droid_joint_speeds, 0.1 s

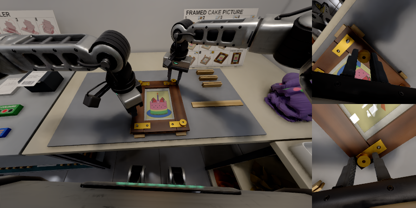R joints 96 17 -105 72 -80 79 73, 524 -71 64, 0 1 -100, 33 94 1, 35. L joints 89 37 -87 128 -90 92 38, 317 96 96, 1 0 -100, 80 60 1, 25. Torso joints 342. Base. Head 2 53. Camera 114 3 407, 60 2 -80, 4 -100 0

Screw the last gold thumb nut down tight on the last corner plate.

[-0.08, 0.00, 0.11, -0.04, -0.08, 0.07, -1.97, 0.68, 0.01, -0.26, -0.04, 0.17, -0.06, 0.03, 0.72, 1.00, 0.000, 0.000, 0.000, 0.00, 0.00, 0.00]
